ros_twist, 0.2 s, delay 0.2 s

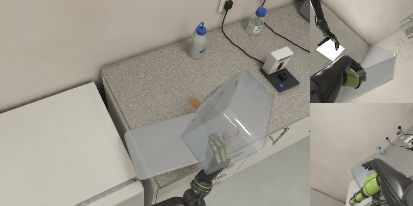R 400 -75 462, -33 94 -14, 95 32 -4, 96, tips 15 -12 123, 21 106 124, 4 106 125, -13 107 122, -28 104 102. L 498 136 191, 78 46 42, -16 80 -57, 0, tips 17 -40 124, 23 -52 126, 7 -50 125, -12 -48 121, -28 -49 109. Camera 54 218 990, 53 15 -83, 32 -95 3

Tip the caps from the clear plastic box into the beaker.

right_twist: {linear: {x: 0.000, y: 0.000, z: 0.000}, angular: {x: 0.00, y: 0.00, z: 0.00}}
right_gripper: {position: 0.096}
right_thumb: {thumb_x: 0.000, thumb_y: 0.000, thumb_z: 0.000}
right_index: {index_x: 0.000, index_y: 0.000, index_z: 0.000}
right_middle: {middle_x: 0.000, middle_y: 0.000, middle_z: 0.000}
right_ring: {ring_x: 0.000, ring_y: 0.000, ring_z: 0.000}
right_little: {little_x: 0.000, little_y: 0.000, little_z: 0.000}
left_twist: {linear: {x: 0.005, y: 0.016, z: 0.017}, angular: {x: -0.19, y: 0.06, z: 0.00}}
left_gripper: {position: 0.000}
left_thumb: {thumb_x: 0.000, thumb_y: 0.000, thumb_z: 0.000}
left_index: {index_x: 0.000, index_y: 0.000, index_z: 0.000}
left_middle: {middle_x: 0.000, middle_y: 0.000, middle_z: 0.000}
left_ring: {ring_x: 0.000, ring_y: 0.000, ring_z: 0.000}
left_little: {little_x: 0.000, little_y: 0.000, little_z: 0.000}
